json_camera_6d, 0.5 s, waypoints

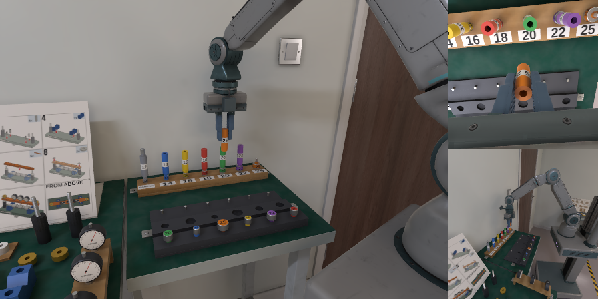R 0 -40 760, -1 94 35, 95 -10 30, 18. Base. Camera 392, 1 -94 -35
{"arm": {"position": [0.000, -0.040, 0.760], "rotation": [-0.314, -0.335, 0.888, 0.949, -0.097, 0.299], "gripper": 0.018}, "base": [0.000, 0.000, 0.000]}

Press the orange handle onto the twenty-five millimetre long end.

{"arm": {"position": [0.092, -0.053, 0.845], "rotation": [-0.314, -0.336, 0.888, 0.949, -0.099, 0.298], "gripper": 0.000}, "base": [0.000, 0.000, 0.000]}
